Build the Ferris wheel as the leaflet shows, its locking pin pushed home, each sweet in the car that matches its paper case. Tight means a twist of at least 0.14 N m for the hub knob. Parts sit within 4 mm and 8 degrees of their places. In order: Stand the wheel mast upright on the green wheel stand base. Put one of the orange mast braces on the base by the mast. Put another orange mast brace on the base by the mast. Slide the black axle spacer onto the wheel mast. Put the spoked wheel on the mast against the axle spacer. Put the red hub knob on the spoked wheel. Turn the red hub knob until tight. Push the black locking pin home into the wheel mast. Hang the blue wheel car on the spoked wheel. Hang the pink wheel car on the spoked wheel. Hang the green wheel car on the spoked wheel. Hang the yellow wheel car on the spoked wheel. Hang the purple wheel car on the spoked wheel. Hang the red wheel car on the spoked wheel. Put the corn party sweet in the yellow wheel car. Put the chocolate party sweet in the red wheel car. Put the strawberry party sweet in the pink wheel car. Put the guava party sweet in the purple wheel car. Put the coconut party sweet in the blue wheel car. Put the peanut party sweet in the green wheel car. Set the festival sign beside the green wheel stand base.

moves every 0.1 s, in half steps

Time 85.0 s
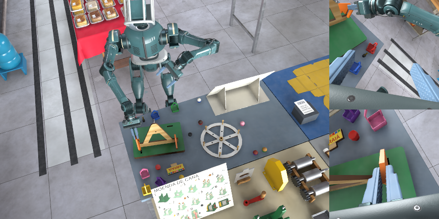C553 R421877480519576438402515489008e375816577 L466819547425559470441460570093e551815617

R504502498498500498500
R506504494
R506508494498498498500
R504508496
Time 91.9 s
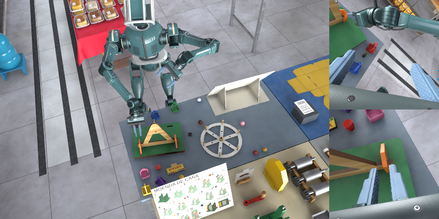C553 R423880487508576435401500488018e373814577 L466819547425559470441460570093e551815617

hold
B500502493
B501508478
R500500500 B501515460
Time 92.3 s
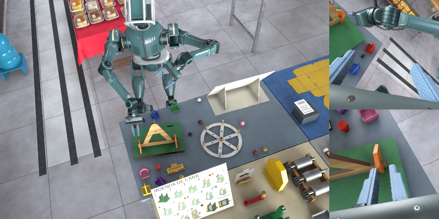C553 R418880487505576435400500492018e372814579 L463819545423559473444460573093e551815614

B502521445
B502523438
B503523438
B502519448
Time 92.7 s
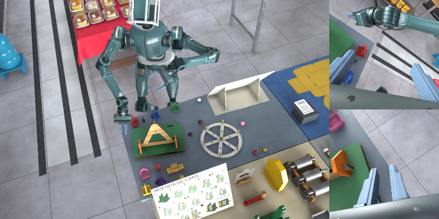C553 R396880491494576435400500509018e367814589 L450819541420559487458460581093e549815594

B501513463
B501506483
hold
hold
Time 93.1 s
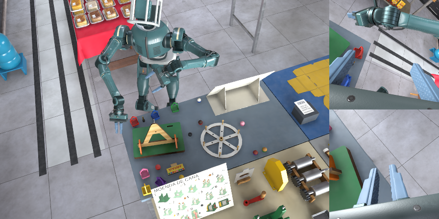C553 R390880493491576436401500514018e365814594 L447819540419559491461460583093e547815586

hold
hold
hold
hold
L508512496500504494460
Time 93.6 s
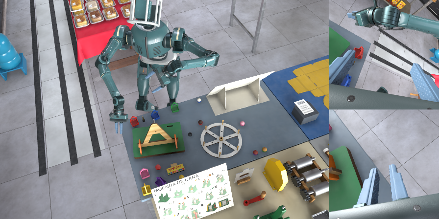C553 R390880493491576436401500514018e365814594 L447819540420559491461460583093e547815586

L520528488498508486460
L534552477495514474460
L547570469495520464465
L561588461495526454500
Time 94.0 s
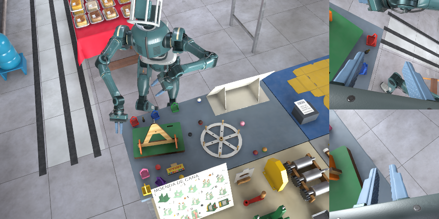C553 R390880493491576436401500514018e365814594 L455830535432574498464470589060e545815584

L571600454493530446500
L577608450491532442500
L579606450491532442500
L581606448493532440500
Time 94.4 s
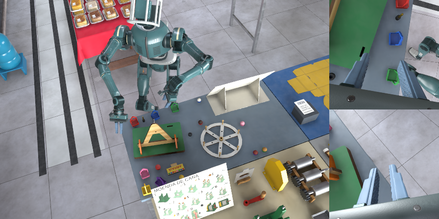C553 R390880493491576436401500514018e365814594 L470852525467594505477487596048e537815579

L581604446493532440500
L583604446491532440500e451502477
L583602444491534442500
L581596444491532444500
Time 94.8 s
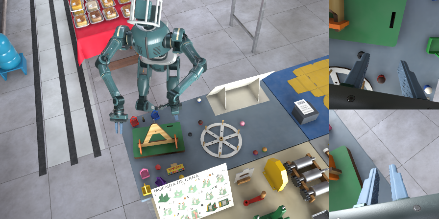C553 R390880493491576436401500514018e365815594 L488873514509600503497497600048e527817574

L577594444491532444500
L569584451491528450500
L553566459491524458500
L539548469493518470500
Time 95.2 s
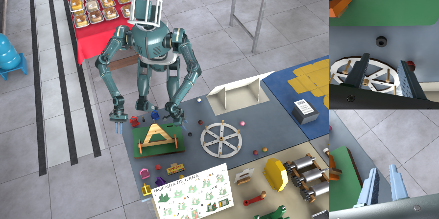C553 R390880493491576436401500514018e365814594 L501889505541591494516499599048e517823571

L524532479496512482500
L512516490498504492500
L502504496498502496500
hold
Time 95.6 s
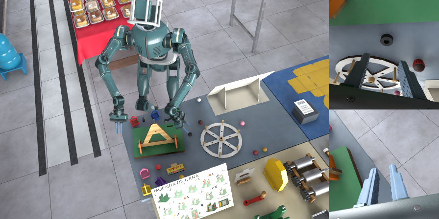C553 R390880493491576436401500514018e365814594 L503892503547588491519500598048e514825570

hold
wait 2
L500500502
hold
hold
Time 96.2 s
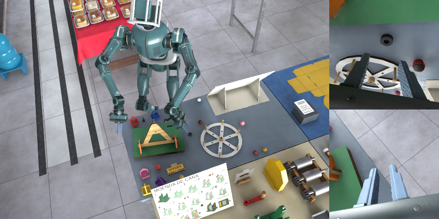C553 R390880493491576436401500514018e365814594 L503892503546588491519500598048e515825571

hold
L504516500
L508532500
L510550500
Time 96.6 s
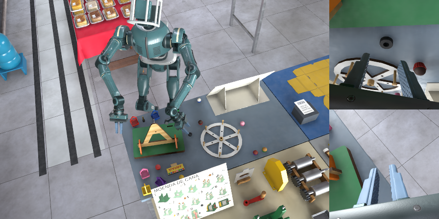C553 R390880493491576436401500514018e365814594 L504896503546588491519500598048e515827571

L512556500
L514550500500500502500
L514540498
L512530498
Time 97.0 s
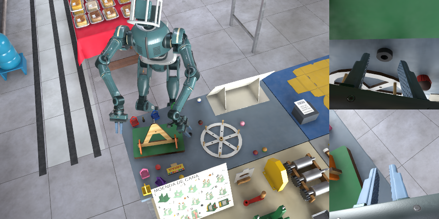C553 R390880493491576436401500514018e365814594 L507906503546589491519500598048e514832571

L510524498
L508514500
hold
hold
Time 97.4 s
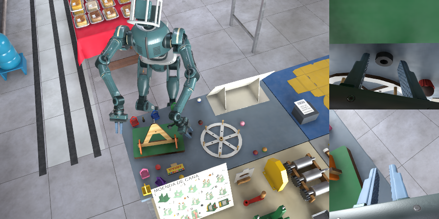C553 R390880493491576436401500514018e365814594 L508908503546588491519500598048e514834571

L498500500500500500460
L500500500500500500460
L500500500500500500460
L500500500500500500464
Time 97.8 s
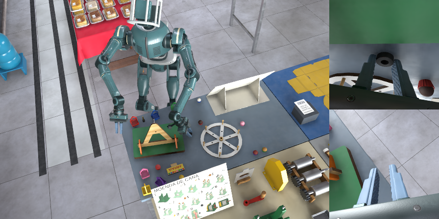C553 R390880493491576436401500514018e365814594 L508908503546588491519500598028e514834571

hold
hold
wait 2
L500486498
L498470498498498500500
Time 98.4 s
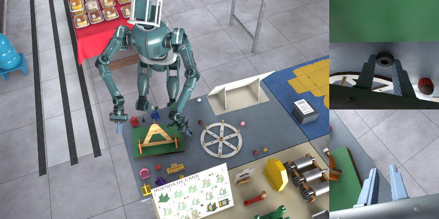C553 R390880493491576436401500514018e365814594 L508906502546588491519500598027e514834571

L490450500494494504500
L480440506490486510500
L464434509480476520500
L448440513473466531500
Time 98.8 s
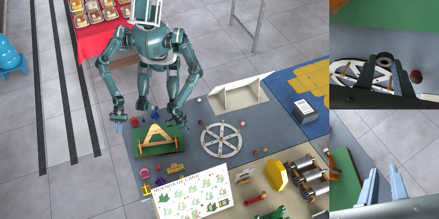C553 R390880493491576436401500514018e365814594 L503894504538591486506512599027e520827572

L438446515467460537500
L432446515465456539500
L432446513465456541500
L434446509465456541500
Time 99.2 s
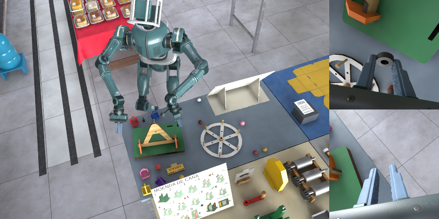C553 R390880493491576436401500514018e365814594 L489883506518594471470534589027e529822575

L436448505463456541500
L436450501463456541500
L436450497463456541500
L438448495463456541500
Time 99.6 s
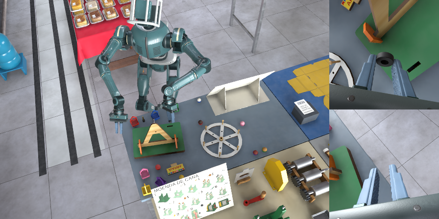C553 R390880493491576436401500514018e365814594 L475872507505586449435541564027e534820577

L440448493465456541500
L442450491465456541500
L440450487463456541500
L442450487463454541500e462500483
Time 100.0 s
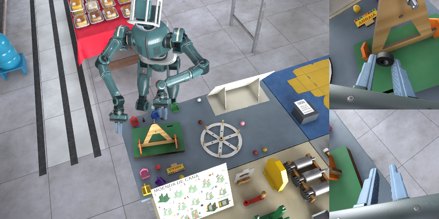C553 R390880493491576436401500514018e365814594 L463861504501570429409530529027e531821576

L446450487465456539500e456504481
L450450487465458537500e452508481
L456460487469464533500e452510483
L464466489475470529500
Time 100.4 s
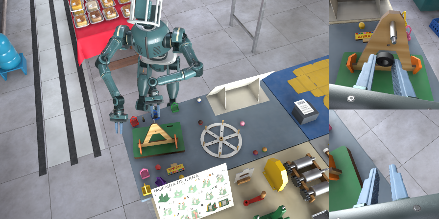C553 R390880493491576436401500514018e365814594 L453852502508553415401510497027e521822572

L476476493482478520500
L484482496486486514500
L492492498492492506500
hold
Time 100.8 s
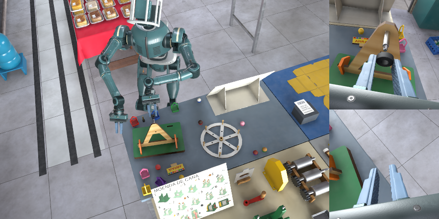C553 R390880493491576436401500514018e365814594 L450849501512546412401500487027e516823571

hold
hold
L500500498
L502500494
L502500490502500500500
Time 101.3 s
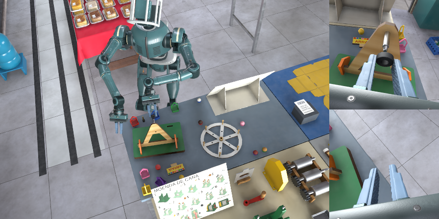C553 R390880493491576436401500514018e365814594 L450849500512547412401500487027e516823571

L504500488
L502500488
L502500490
L502500490502502500500
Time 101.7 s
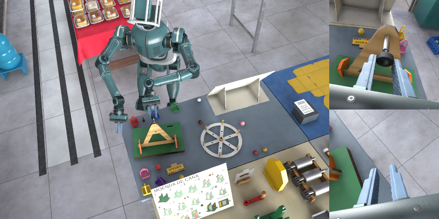C553 R390880493491576436401500514018e365814594 L451849498512547413401501487027e515823571

L502500488
L502498488
L500500490
L502500490
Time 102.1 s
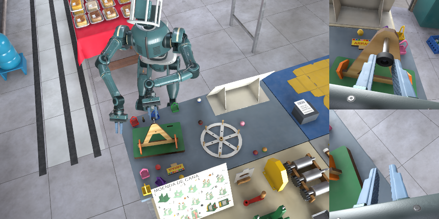C553 R390880493491576436401500514018e365814594 L451849495511548413401501488027e515823571

L502500490
L502500492
L500500494
L502500492
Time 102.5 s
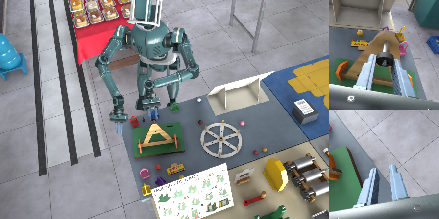C553 R390880493491576436401500514018e365814594 L451849494511548413401501488027e515823570

L502500492
L502500490
L500500490
L502500490502500500500
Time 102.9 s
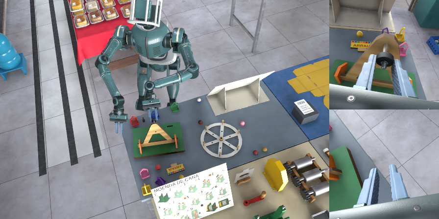C553 R390880493491576436401500514018e365814594 L452849492511548413401501488027e514823570

L502500490
L502500488
L500500488
L500500488
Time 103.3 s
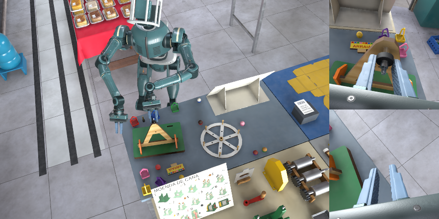C553 R390880493491576436401500514018e365814594 L452849489511549413401501488027e513823570

L502500490
L502500490
L502500490502500500500
L500500488
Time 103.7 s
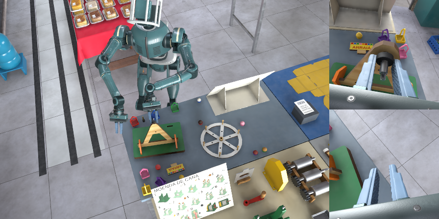C553 R390880493491576436401500514018e365814594 L452849487511550414401501488027e512823570

L502500488
L502500490
L502500490
L500500490
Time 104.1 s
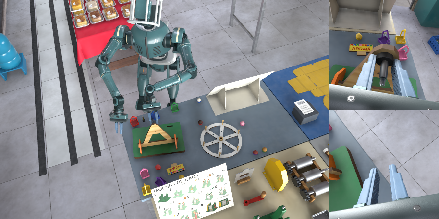C553 R390880493491576436401500514018e365814594 L453849485511550414401501488027e511823570

L500500490
L502500492
L502502494
L500502496
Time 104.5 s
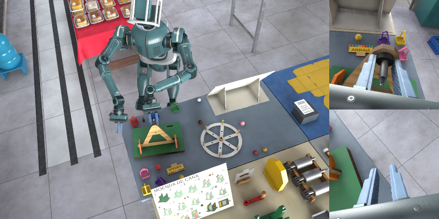C553 R390880493491576436401500514018e365814594 L453849483511550414401501488027e511823570

hold
hold
L500500498502500500519
hold
hold
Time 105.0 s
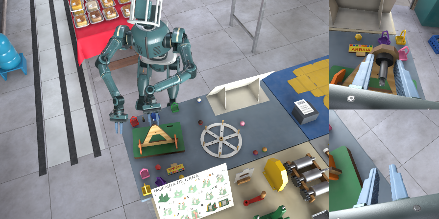C553 R390880493491576436401500514018e365814594 L453849483511550414401501488038e510823570

L500500500
hold
hold
L500496506
L498490518
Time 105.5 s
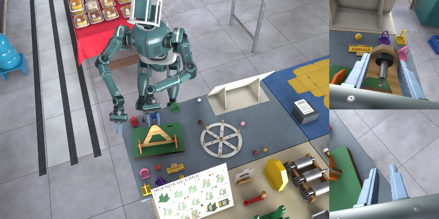C553 R390880493491576436401500514018e365814594 L453849484511550414401501488046e511823570

L497480532
L495472546
L501468552500496502507
L513470552502492506500
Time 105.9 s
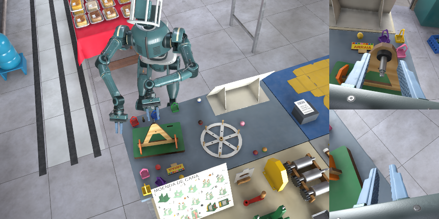C553 R390880493491576436401500514018e365814594 L452844492512550414401501487046e514821570

L541474541504482512500e530480507
L578484522508468520500
L608490512513456526500
L622492507515452530500
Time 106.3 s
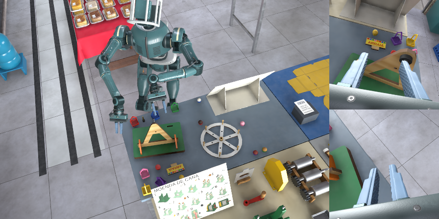C553 R390880493491576436401500514018e365814594 L466840498521557420406489467053e522819573

L630490509515448530500
L628492509515448530500
L626492511517448532500
L622492511515450532500
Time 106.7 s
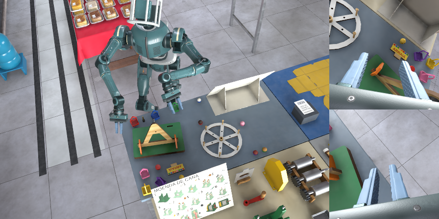C553 R390880493491576436401500514018e365814594 L493838501533571437429475434053e533819577

L614492510513454528500
L596494508511460524500
L572494506508470518500
L548496505506480512500
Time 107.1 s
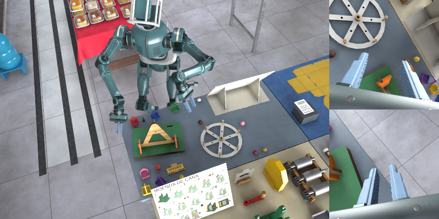C553 R390880493491576436401500514018e365814594 L513837503535581453455471415053e540819581

L528498503504488506500
hold
hold
hold
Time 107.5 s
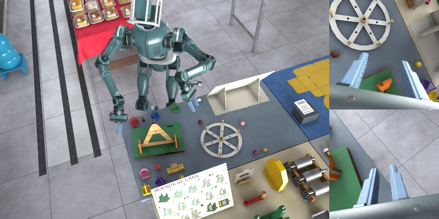C553 R390880493491576436401500514018e365814594 L516836503535583457461471413053e541819581

hold
L500500500
B504502493
B511506480
B521511464
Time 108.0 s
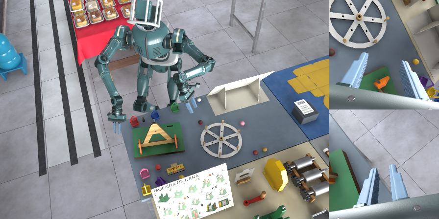C553 R384880493489576436402500518018e364814593 L512836498534583455458471414053e539818577

B529516450
B535519439
B540521431
B543522425
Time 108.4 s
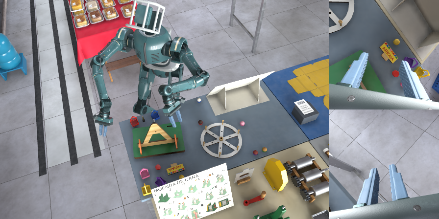C553 R358880490477576439406500535018e357814593 L484836472525583450443471423053e527819548

B544522423
B543522424
B541520430
B536518437
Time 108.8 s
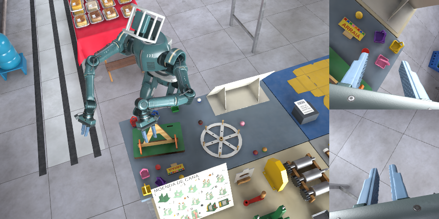C553 R327880493465576445416500554018e347814594 L446836449514583446428471437053e503818513

B530515447
B523512459
B514508475
B506504489
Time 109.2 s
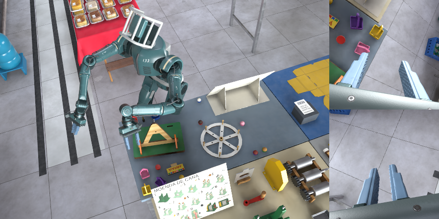C553 R311880497460576449422500562018e341814596 L425837441509583445422471445053e486818496

hold
hold
hold
hold
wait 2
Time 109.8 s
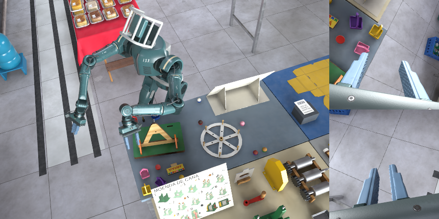C553 R311880497459576449422500562018e341814596 L426836441508583445422471445053e486818496

L506512500504494502500
L514526500508486506500
L526548499512478510500
L536566499516468512500
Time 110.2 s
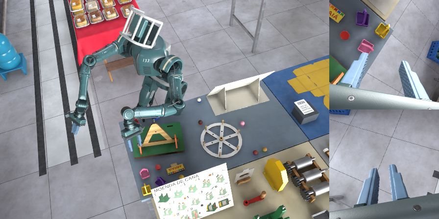C553 R311880497459576449422500562018e341814596 L429843441510587451430471435053e488821496

L546588499522458516500
L552600499526450519500
L556608501530448521500
L556608501530446521500
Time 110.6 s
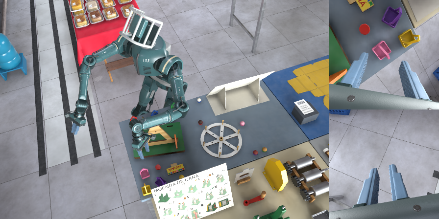C553 R311880497459576449422500562018e341814596 L440864441511596473461479410053e493829497

L554606501528446519500
L552602501528448519500
L544588501524456517500
L536572499520464514500
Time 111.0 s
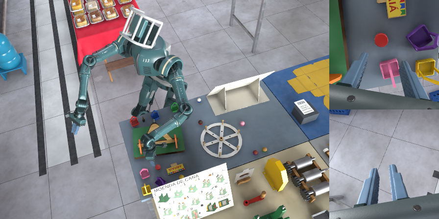C553 R311880497459576449422500562018e341814596 L450884441504600494497494400053e499836499

L524550499514474510500
L514530500508484506500
L506514500
hold
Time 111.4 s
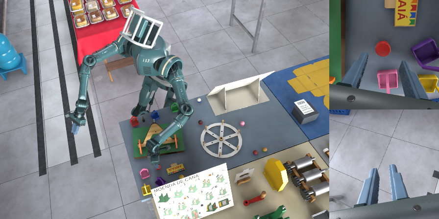C553 R311880497459576449422500563018e341814596 L453890441500600500508500400053e500839499

L500500500500500500500
hold
L500502500500502500500
L500512502500506500500
L500524502500512500500
L500538502500522500500
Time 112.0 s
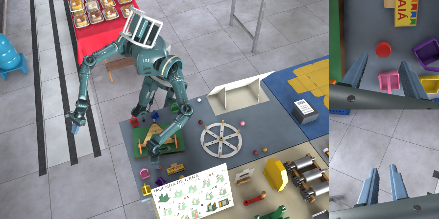C553 R311880497459576449422500562018e341814596 L453892441500600500504500400053e500840500

L498546502500528500500
L498548502502524500500
L500542502500518500500
L500536502500512500500
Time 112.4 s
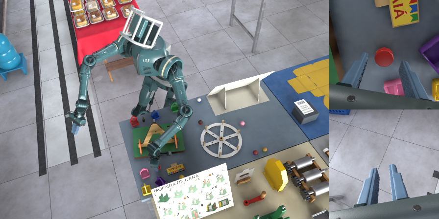C553 R311880497459576449422500562018e341814596 L453901442500600501487501401053e499843500

L500532502500508500500
L498526500
L500522500
hold
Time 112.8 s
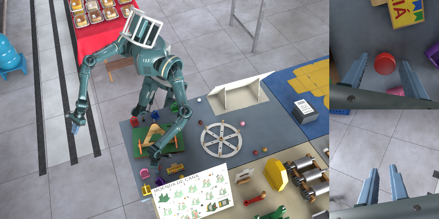C553 R311880497459576449422500562018e341814596 L453907442500600501483501401053e498845500

hold
hold
L500500498500500500460
L500500500500500500460
L500500500500500500460
